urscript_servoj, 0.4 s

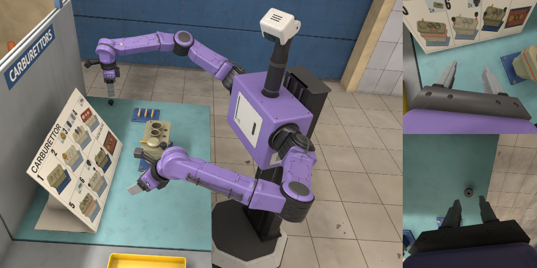R joints 123 47 48 59 83 106 -23, 596 -451 78, 0 -1 -100, -13 -99 1, 42. L joints 110 56 79 98 89 63 -24, 606 172 113, 44 -47 -77, -73 -68 0, 60. Torso joints 653. Base. Camera 737 890 929, -33 -70 -64, -93 36 8
servoj([2.1446, 0.8194, 0.8343, 1.0332, 1.4501, 1.8543, -0.4020]) # right
rq_move(141) # right
servoj([1.9219, 0.9734, 1.3702, 1.7160, 1.5490, 1.1042, -0.4138]) # left
rq_move(92) # left
set_torso([0.653])
set_base([0.000, 0.000, 0.0000])

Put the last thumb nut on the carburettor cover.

servoj([2.0771, 0.8255, 0.8553, 1.0328, 1.4719, 1.7865, -0.3677]) # right
servoj([1.9224, 0.9745, 1.3703, 1.7174, 1.5488, 1.1042, -0.4134]) # left
set_base([0.000, 0.000, -0.0002])
